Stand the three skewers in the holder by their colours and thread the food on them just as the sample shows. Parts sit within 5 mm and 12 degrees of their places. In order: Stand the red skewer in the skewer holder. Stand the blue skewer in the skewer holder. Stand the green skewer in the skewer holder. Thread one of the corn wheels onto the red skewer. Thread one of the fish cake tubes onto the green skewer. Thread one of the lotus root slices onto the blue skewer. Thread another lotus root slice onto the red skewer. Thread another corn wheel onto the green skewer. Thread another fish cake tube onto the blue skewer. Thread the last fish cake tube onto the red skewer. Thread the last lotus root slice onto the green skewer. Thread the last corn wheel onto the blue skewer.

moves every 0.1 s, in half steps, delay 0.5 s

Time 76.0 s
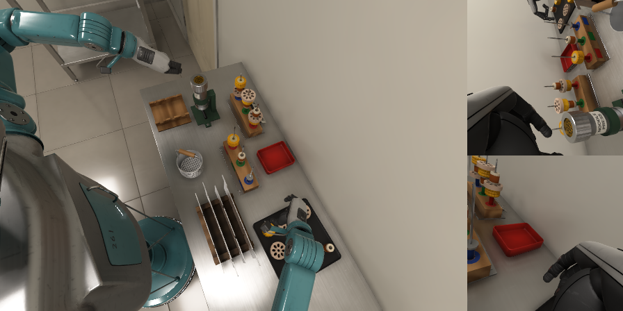C566 R546689282475595519560500580045t515506624i515587626m506544574e513647188 L459644387533574558412502547014t515474625i516433626m506456574e351611377

hold
R500502500
R504512507
R507524512
R507534514
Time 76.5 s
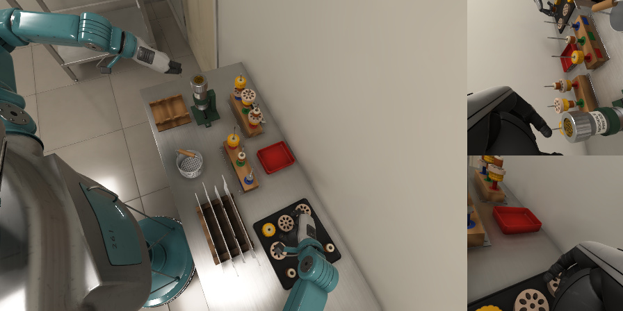C566 R552697274474595517554499584045t515506624i515587626m506544574e512647186 L459644387533574558412502547014t515474625i516433626m506456574e351611377

R507540512
R504536507500500500500
R501528502
R500518500
hold
hold
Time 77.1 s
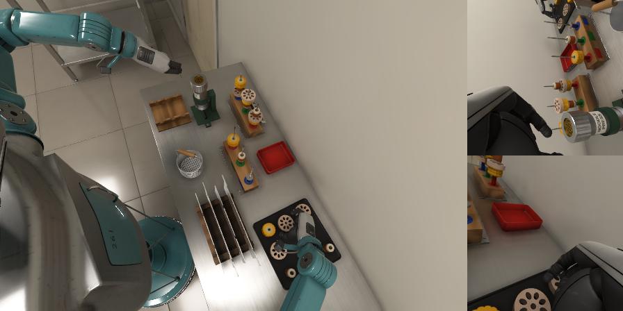C566 R554701276474595517554500584044t515506624i515587626m506544574e512649189 L459644387533574558412502547014t515474625i516433626m506456574e351611377

hold
Rt500505500i500495500
hold
hold
R500500500t500504500i500495500
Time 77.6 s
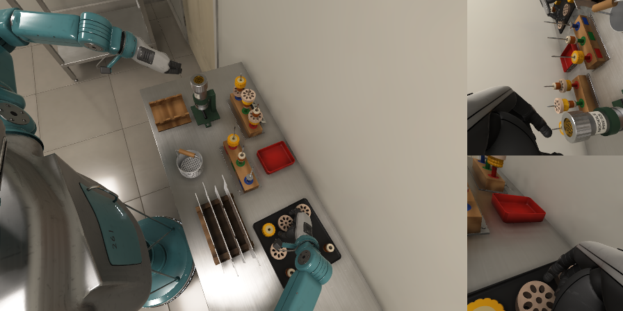C566 R554707277474595517554500584045t515506624i515587626m506544574e511652192 L459644387533574558412502547014t515474625i516433626m506456574e351611377

Rt500504500i500495500
Rt500504500i500495500
Rt500499500i500499500
Rt500503500i500497500m500500499
R500492502m500500497
R497474503t500504500i500496500
R488454513t500504500m500500497
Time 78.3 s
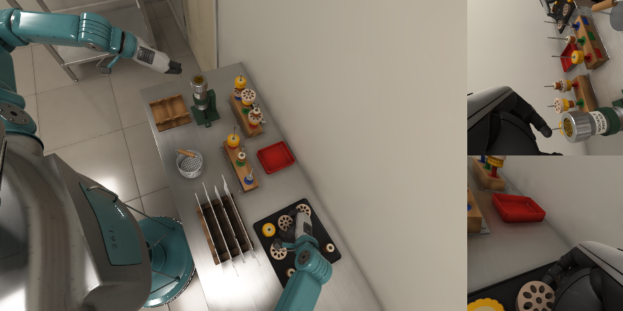C566 R554707277474595517554500584036t516511624i515580626m506544574e511652192 L459644387533574558412502547014t515474625i516433626m506456574e351611377

R474438528t500504500m500500498
R462428544m500500498
R456424549i500496499e515476512
R454422550e518474519
R454422550
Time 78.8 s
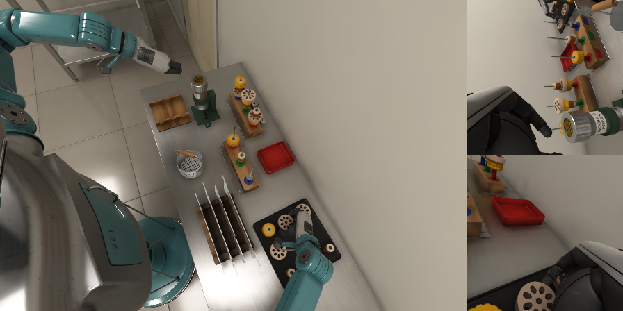C566 R554704277474595517554500584034t516512624i515578626m506544571e511651191 L459644387533574558412502547014t515474625i516433626m506456574e351611377

R456422551
R458420549
R456420549
R456422549
R453434554
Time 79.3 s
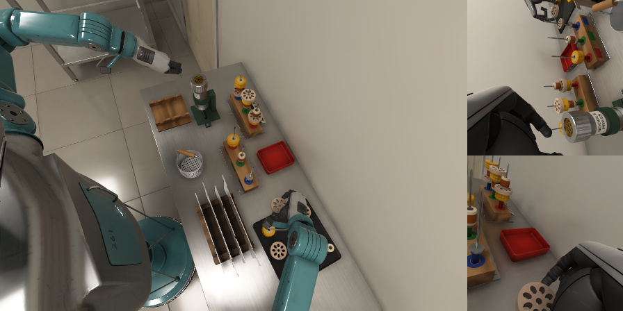C566 R543684289475595517554500584033t516512625i515577625m506544569e515646193 L459644387533574558412502547014t515474625i516433626m506456574e351611377

R448454559
R451476555
R462496542t499504499
R477504525
hold
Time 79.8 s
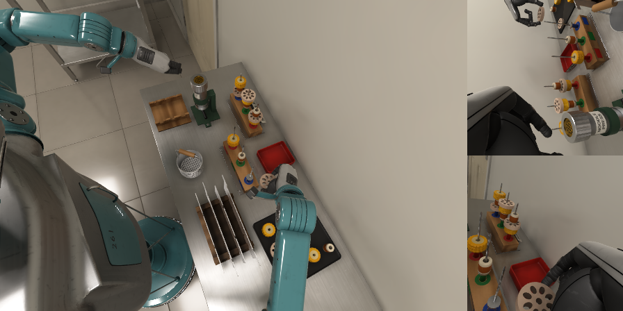C566 R532664302474595517554500584033t516512625i515577625m506544569e519640203 L459644387533574558412502547014t515474625i516433626m506456574e351611377

hold
hold
R500508502
R499514504
R500518502
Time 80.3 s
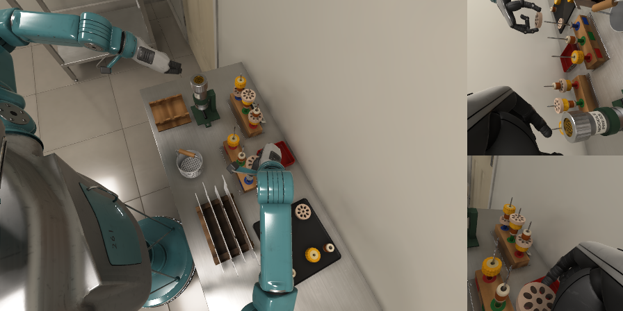C566 R522660313474595517554500584032t515513624i515577625m506544569e519639215 L459644387533574558412502547014t515474625i516433626m506456574e351611377

R502518500
R500520500
R500524500
R500538500
R502554500e492518490
R500566500
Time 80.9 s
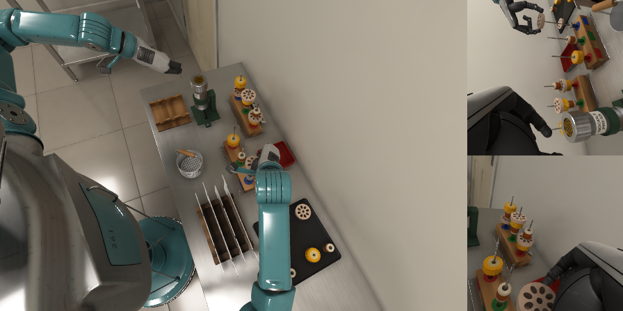C566 R522662313474595517554500584032t515513624i515577625m506544569e518640215 L459644387533574558412502547014t515474625i516433626m506456574e351611377

R500568500
R498568500t501503500i501496500
R500562500
R500548500
R500532500
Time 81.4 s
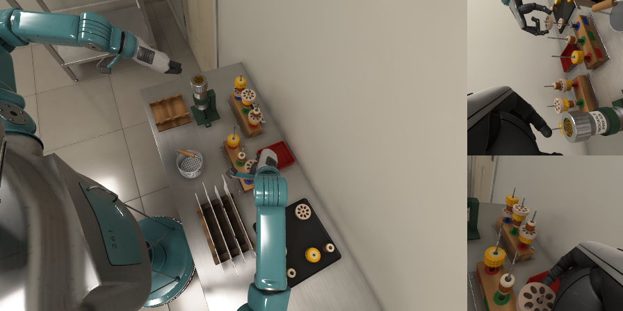C566 R522671313474595517554500584032t515514624i515577625m506544569e517644214 L459644387533574558412502547014t515474625i516433626m506456574e351611377

R500516500
hold
hold
hold
R500498500t500502500i500499500
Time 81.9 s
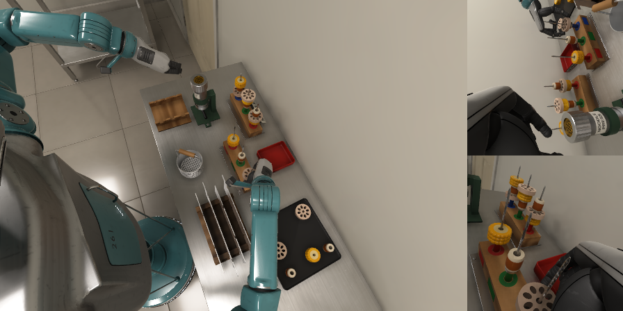C566 R522688313474595517554500584032t515513624i516576625m506544569e513650213 L459644387533574558412502547014t515474625i516433626m506456574e351611377

Rt500499500i500501500
R500496500
R500496500t500498500i500502500
R500496500t500498500i500502500
R500494500t500497500i500503500
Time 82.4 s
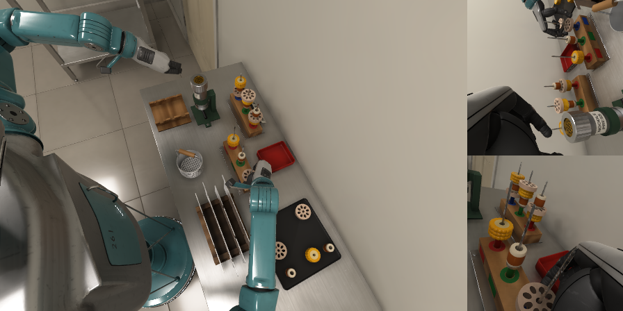C566 R522690313474595517554500584031t515513624i516576625m506544569e513651213 L459644387533574558412502547014t515474625i516433626m506456574e351611377

R500480500t500493500i500509500m500500502
R500460500t500495500m500500503
R500436500m500500504
R500420498m500500503
R505430489500498500500
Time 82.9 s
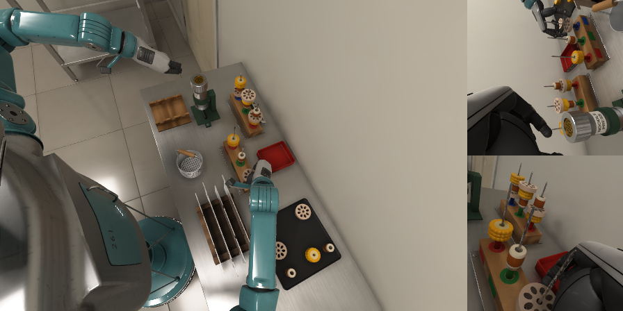C566 R522689313474595517554500584035t515511624i516578625m506544569e513651213 L459644387533574558412502547014t515474625i516433626m506456574e351611377

R510454476500496500500m500500501
R518490453500492502500
R526518432500488502500e504496435
R531536419500486500500e498500421
R535540412500484500500
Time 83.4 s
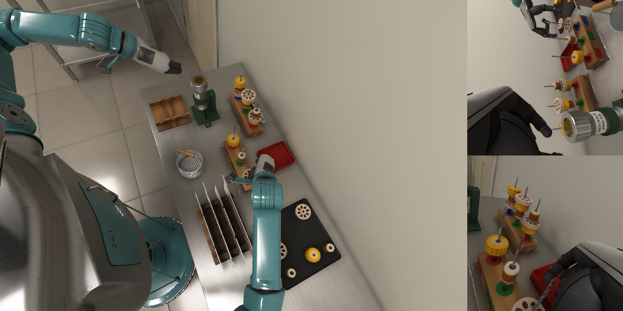C566 R522676313474595517554500584045t515506624i516587625m506543573e516646213 L459644387533574558412502547014t515474625i516433626m506456574e351611377

R534542410500484500500
R534542410500484500500
R536542410500486500500
R536542410500486502500
R536542410498484501500
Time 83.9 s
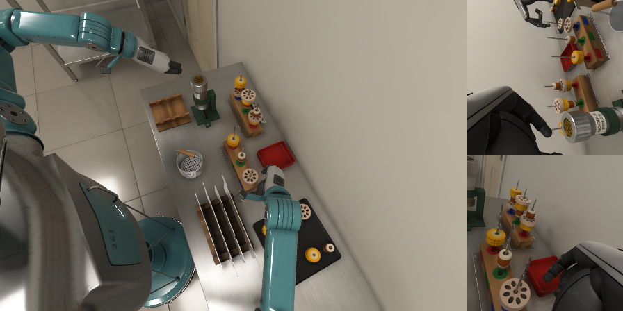C566 R527675300473595515547500588045t515506624i516587625m506543574e517644201 L459644387533574558412502547014t515474625i516433626m506456574e351611377

R533542411498484500500
R533540413500484500500
R531538419500486500500
R525528436500488500500
R517520457500492500500
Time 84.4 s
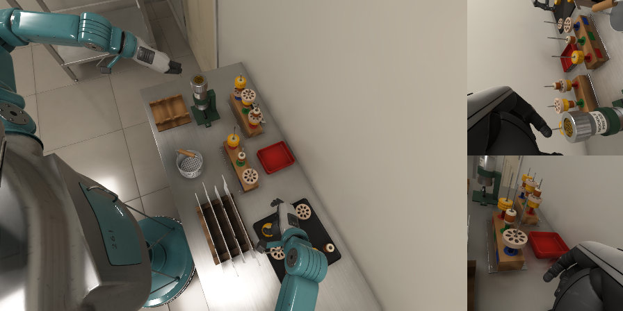C566 R536686276471595511535499594045t515506624i516587625m506543574e513643182 L459644387533574558412502547014t515474625i516433626m506456574e351610377

R508510477
hold
hold
hold
R501512511
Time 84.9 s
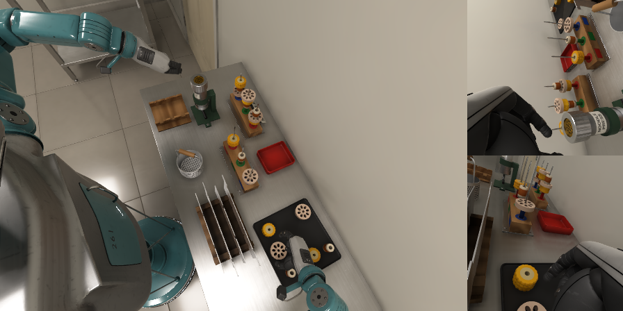C566 R544695254470595508522499597045t515506624i516587625m506543574e509643174 L459644387533574558412502547014t515474625i516433626m506456574e351611377

R504524517
R504534517
R502540515
R500538508
R500530502
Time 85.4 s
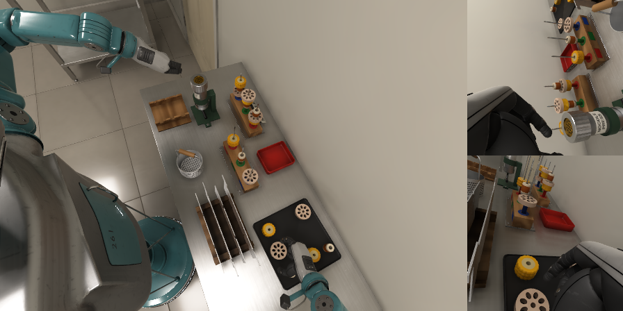C566 R545697251469595507521500598045t515506624i516587625m506543574e509643173 L459644387533574558412502547014t515474625i516433626m506456574e351611377

R500518500
hold
hold
Rt500501501
Rt500504500i500497500
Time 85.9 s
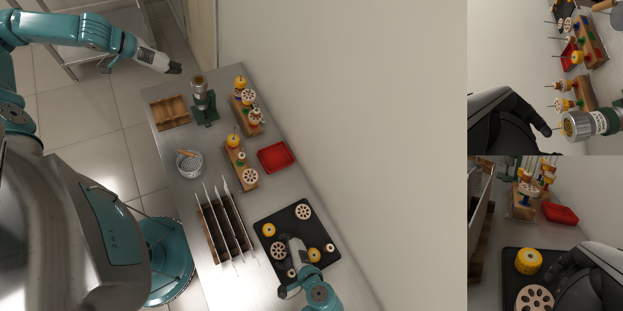C566 R546706255469595507521500598045t515506624i516587625m506543574e509648178 L459644387533574558412502547014t515474625i516433626m506456574e351611377

Rt500506500i500495500
Rt500504500i500495500
R500500500t500505500i500495500
Rt500505500i500495500
Ri500495500
Rt500499500i500499500
Rt500502500i500497500m500500499
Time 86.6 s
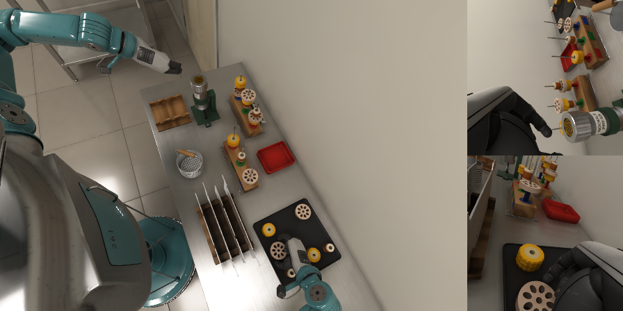C566 R546707255469595507521500598040t515509624i516584625m506543574e508648179 L459644387533574558412502547014t515474625i516433626m506456574e351611377

R500498500m500500497
R499482504t500504500i500497500e506486493
R498462510t500504500i500497500m500500497
R489440528500504500500t500504500
R480426546500508500500t500504500i500496500m500500498
R474418559500508500500
R473420565500508500500
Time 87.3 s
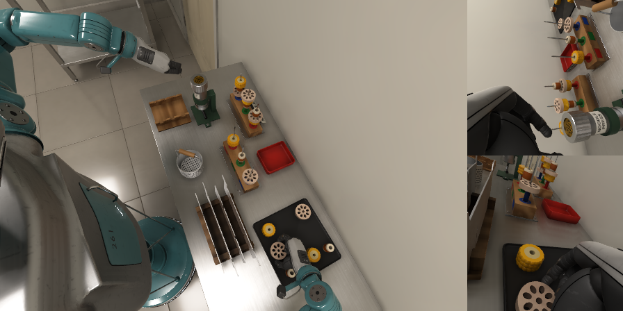C566 R546707255469595507521500598035t515512624i515579625m506544573e508648179 L459644387533574558412502547014t515474625i516433626m506456574e351611377

R472422567500510500500
R472424569500510500500
R470428575500510500500
R469434579500510500500
R466440582502510500500
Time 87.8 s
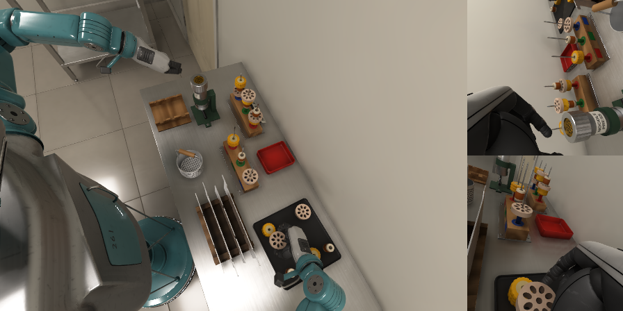C566 R542691264470595508525500597033t515513624i515578626m506544569e511643178 L459644387533574558412502547014t515474625i516433626m506456574e351611377

R466446584502508500500
R467450589500508500500t499505500i500496500
R466452590500510500500e514478582
R464458592500510500500
R463464594502510500500
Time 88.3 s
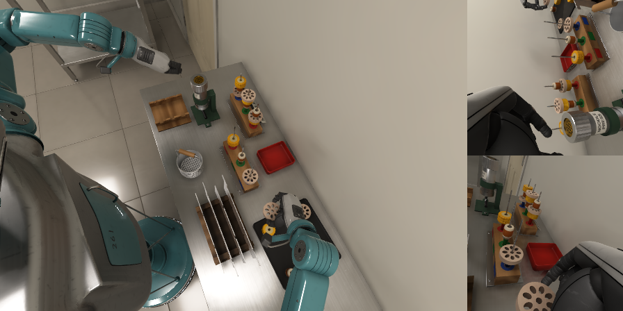C566 R535672283471595510534500594033t515513624i515578626m506544569e517639189 L459644387533574558412502547014t515474625i516433626m506456574e351611377

R461476595502510500500
R459486597500510500500
R457496596500510500500
R457506596500510498500
R458514592502510499500t501503499
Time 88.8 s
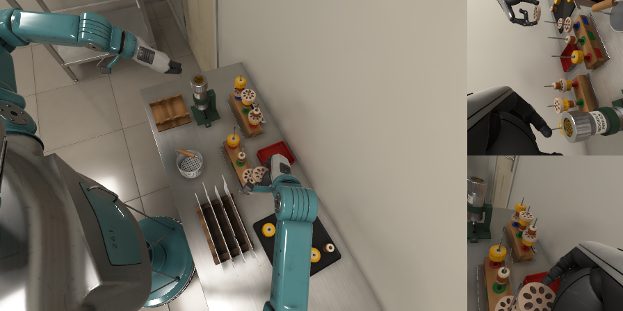C566 R526659306472595513541500591032t514514625i515578626m506544569e521635209 L459644387533574558412502547014t515474625i516433626m506456574e351611377

R460522585502510500500
R468520566500508500500
R478516544e477492540
R488508522502502499500
hold
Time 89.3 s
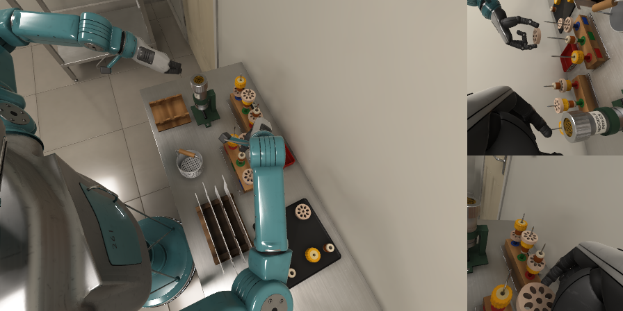C566 R516656332473595515549500587031t514514625i515577626m506544569e517632234 L459644387533574558412502547014t515474625i516433626m506456574e351611377

R500500500
R502498500500500500500
hold
R500500500
R500508500
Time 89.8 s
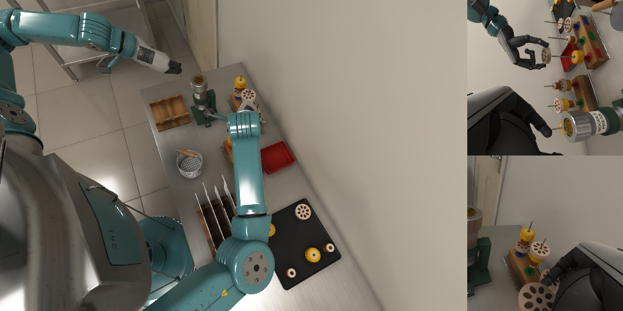C566 R508660347474595517554500584031t515514624i515577626m506544569e510631247 L459644387533574558412502547014t515474625i516433626m506456574e351610377

R500514500
R500518500
R500520500
R500524500
R500528500
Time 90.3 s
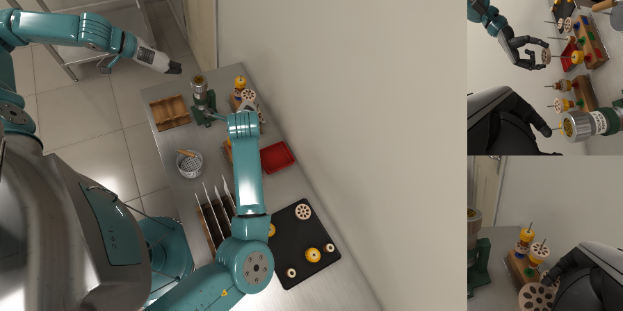C566 R508660347474595517554500584031t515514624i515577626m506544569e510632247 L459644387533574558412502547014t515474625i516433626m506456574e351610377

R500542500
R500558500
R500566500
R500562500
R500548500
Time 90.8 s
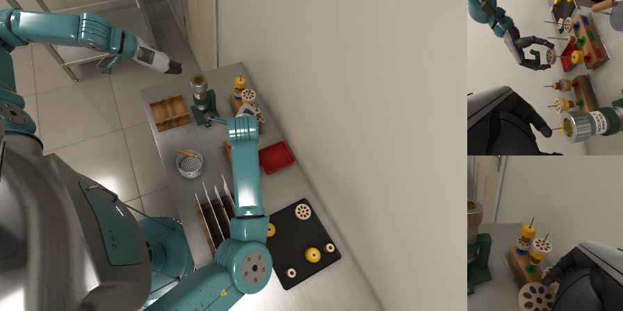C566 R508665347474595517554500584031t515515624i515577626m506544569e509634247 L459644387533574558412502547014t515474625i516433626m506456574e351610377

R500534500
R500518500
hold
hold
R500498500t500502500i500497499
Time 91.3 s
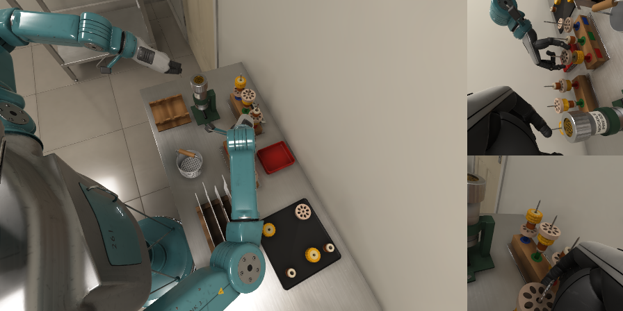C566 R508679348474595517554500584031t515515624i515577626m506544569e507641246 L459644387533574558412502547014t515474625i516433626m506456574e351610377

Rt500501500i500499500
R500496500t500499500i500501500
R500496500t500499500i500502500
R500496500t500498500i500502500
R500494500t500497500i500503500
